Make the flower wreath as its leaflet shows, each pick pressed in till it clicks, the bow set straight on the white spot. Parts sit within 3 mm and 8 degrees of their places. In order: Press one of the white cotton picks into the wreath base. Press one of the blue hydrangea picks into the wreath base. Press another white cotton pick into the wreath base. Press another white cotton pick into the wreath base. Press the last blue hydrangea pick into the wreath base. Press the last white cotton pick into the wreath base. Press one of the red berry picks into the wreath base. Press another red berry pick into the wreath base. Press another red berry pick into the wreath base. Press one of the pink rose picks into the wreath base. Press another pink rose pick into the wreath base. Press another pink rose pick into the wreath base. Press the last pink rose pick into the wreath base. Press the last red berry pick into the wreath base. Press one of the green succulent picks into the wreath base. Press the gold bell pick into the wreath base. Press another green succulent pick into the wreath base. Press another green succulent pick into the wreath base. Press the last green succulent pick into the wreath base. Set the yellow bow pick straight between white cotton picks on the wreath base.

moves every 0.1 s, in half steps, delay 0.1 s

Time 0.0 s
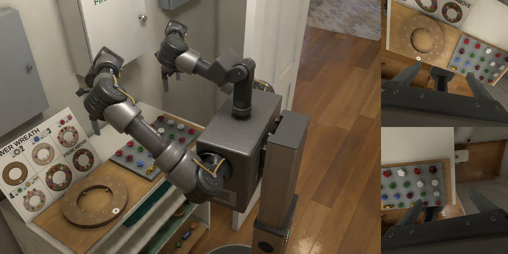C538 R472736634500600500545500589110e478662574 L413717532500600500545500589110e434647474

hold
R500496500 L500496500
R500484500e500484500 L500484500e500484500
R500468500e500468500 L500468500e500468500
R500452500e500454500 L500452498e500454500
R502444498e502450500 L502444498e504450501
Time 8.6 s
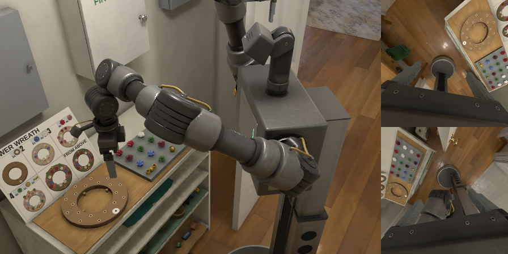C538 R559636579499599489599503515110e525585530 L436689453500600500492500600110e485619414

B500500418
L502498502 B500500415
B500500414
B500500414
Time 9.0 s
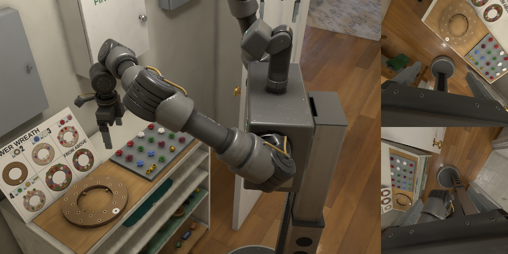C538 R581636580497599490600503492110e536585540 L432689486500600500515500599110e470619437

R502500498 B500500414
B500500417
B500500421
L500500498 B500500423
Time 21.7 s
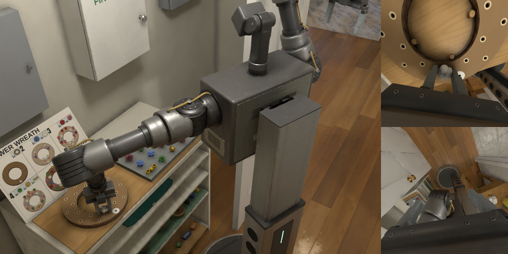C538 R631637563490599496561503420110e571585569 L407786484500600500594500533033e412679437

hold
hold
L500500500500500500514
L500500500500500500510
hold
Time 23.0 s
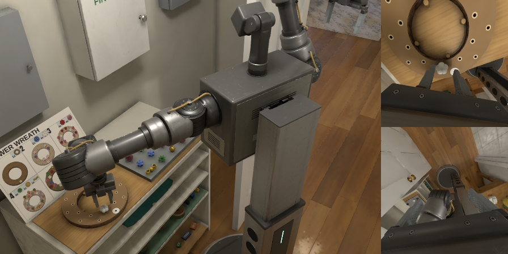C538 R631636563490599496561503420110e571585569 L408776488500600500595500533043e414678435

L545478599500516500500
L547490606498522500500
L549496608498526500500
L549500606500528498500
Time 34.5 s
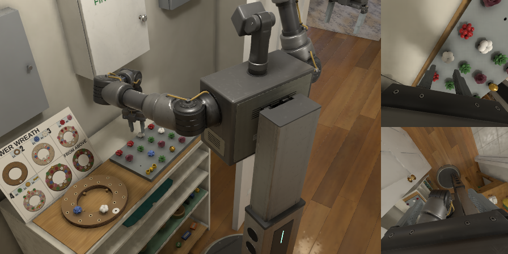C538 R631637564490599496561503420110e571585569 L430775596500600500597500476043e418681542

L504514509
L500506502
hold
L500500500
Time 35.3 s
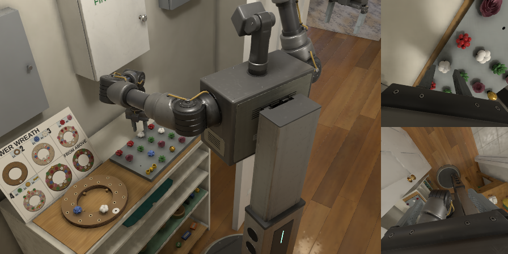C538 R631637563490599496561503420110e571585569 L431779599500600500597500476043e421684545

L500540500
L500524502
L500512500
hold
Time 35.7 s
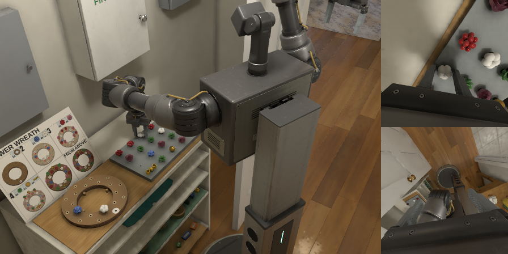C538 R631636563490599496561503420110e571585569 L431786599500600500597500476043e423689546

hold
L500498500500500500460
L500498500500500500460
L500500500500500500460
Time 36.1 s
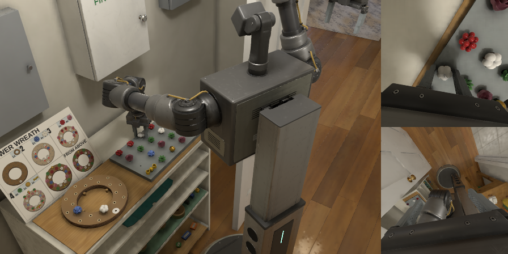C538 R631636563490599496561503420110e571585569 L431786599500600500597500476043e423689546

L500500500500500500466
hold
hold
L500494500
L500476500
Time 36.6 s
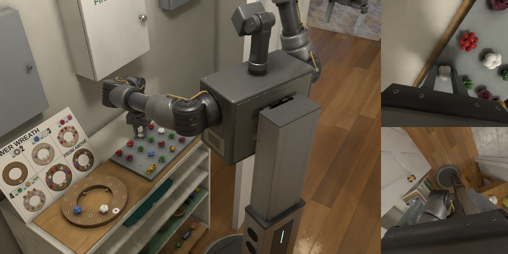C538 R631637563490599496561503420110e571585569 L431786599500600500597500476033e423689546

L499456496
L493434486
L482428468e466448466
L467432442e454436445
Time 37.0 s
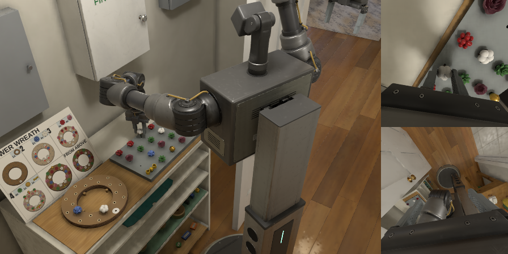C538 R631637564490599496561503420110e571585569 L431779598500600500597500476033e420684544

L454450419e446442425
L446470405e445462411
L445486403e450482408
L443494400e455492403
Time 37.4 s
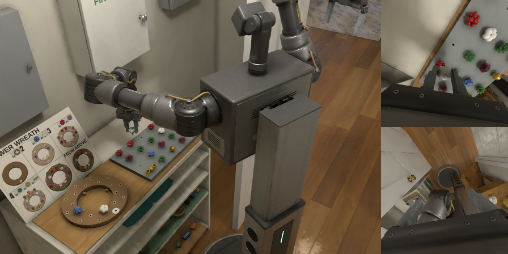C538 R631637564490599496561503420110e571585569 L423768584499600500597501476033e410674530

L443498400e462494400
L443500402e468496399
Re500500498 L444500405e474496402
L443500400e478498399
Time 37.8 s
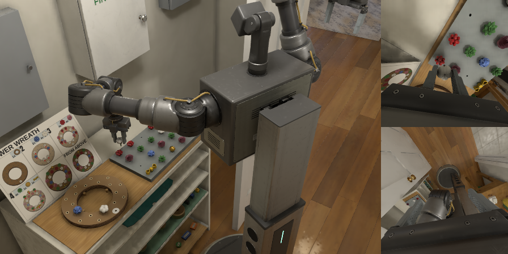C538 R631637564490599496561503420110e571585569 L412767565500600500597500476033e402672510

L445500401e484498401
L445500403e490498400
L444500405e494498403
L443500402e501500406
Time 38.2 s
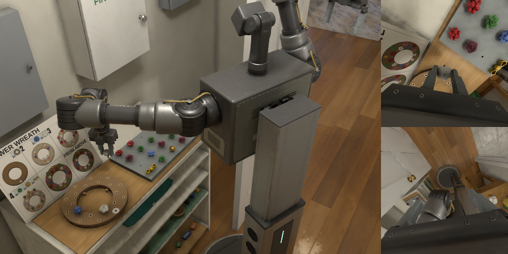C538 R631636563490599496560503420110e571585570 L401767545500600500597500476033e399672490

L443500400
L445500401
L445500401
L445502403
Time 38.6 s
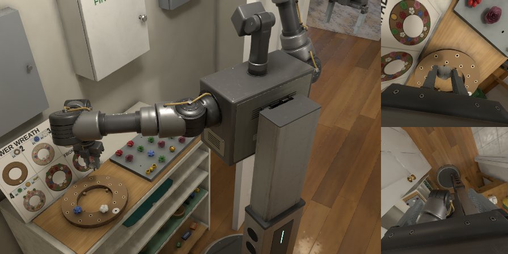C538 R631636563490599496561503420110e571585569 L389767525500600500597500476033e400672471

L443506402
L444516405
L451530414
L461542433
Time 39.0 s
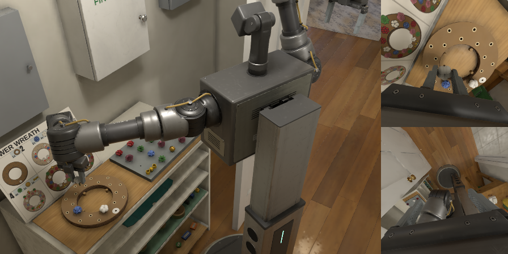C538 R631636563490599496561503420110e571585569 L378769505500600500597500476033e403674457

L475544456
L488538479
L497526493
L500512500
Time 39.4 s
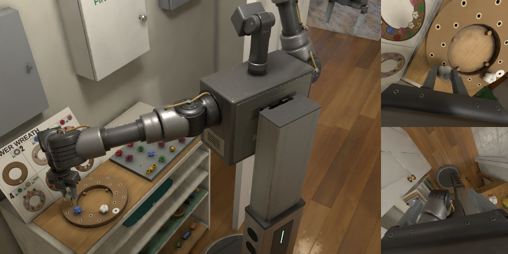C538 R631636563490599496561503420110e571585569 L372777495500600500597500476033e404677454

hold
hold
hold
hold
L502504500
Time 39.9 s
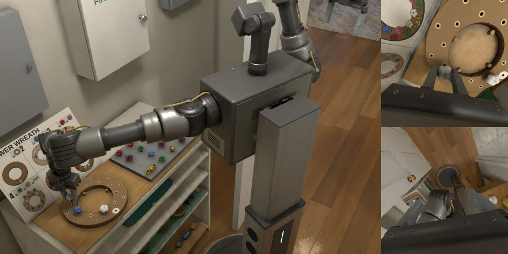C538 R631636563490599496561503420110e571585569 L372779495500600500597500476033e404677454

L502508502
L502512502
L500512502
L500512500
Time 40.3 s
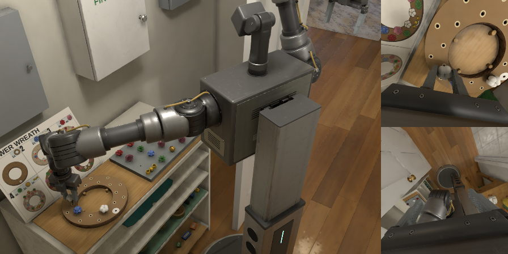C538 R631636563490599496561503420110e571585569 L372781495500600500597500476033e404678455

L500512500
L500512500
L500512500
L502512500
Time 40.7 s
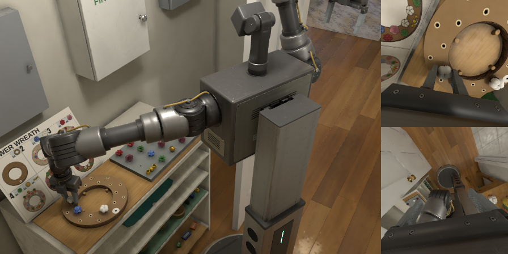C538 R631636563490599496561503420110e571585569 L372783495500600500597500476033e404678456

L502512500
L502512500
L502512500
L502510500
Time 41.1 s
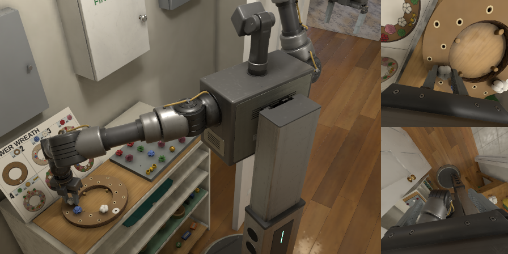C538 R631636563490599496561503420110e571585569 L372786495500600500597500476033e403679457

hold
hold
hold
L500500500
hold
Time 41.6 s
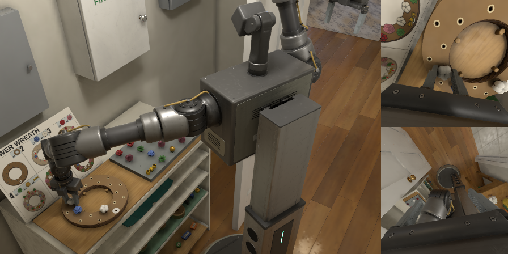C538 R631637563490599496561503420110e571585570 L372786495500600500597500476033e403680457

hold
hold
L500500500500500500514
L500500500500500500510
hold
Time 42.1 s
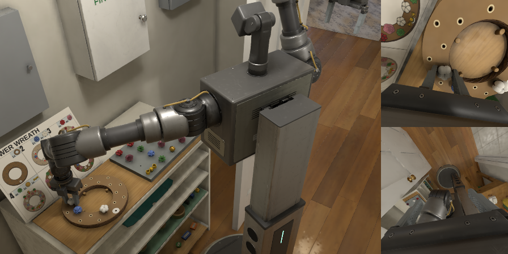C538 R631636563490599496561503420110e571585569 L372786495500600500597500476043e403680457

hold
L500496502
L500482502
L505464505
L517446516
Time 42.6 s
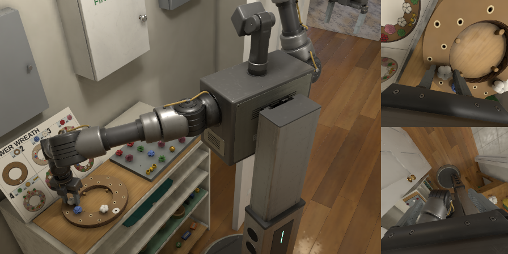C538 R631636563490599496561503420110e571585569 L372785495500600500597500476043e403679457

L532440533
L553450558
L572468576
L581484589
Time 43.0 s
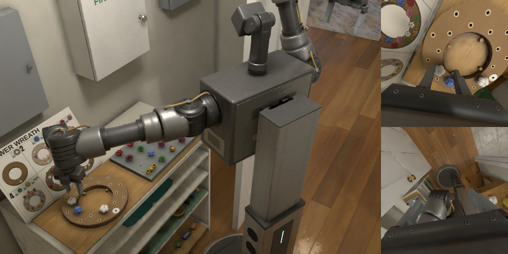C538 R631636563490599496561503420110e571585569 L378774501499600500597501476043e404676454

L583494591e482494564
L581500591e482494574
L583500591e485496583
Re499500494 L583500589
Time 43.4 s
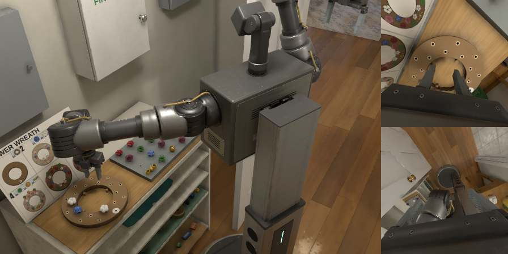C538 R631636563490599496560503420110e571585570 L394772519499600500597501476043e401675466

L583500589
L583500589
L581500589
L581500589e508502608
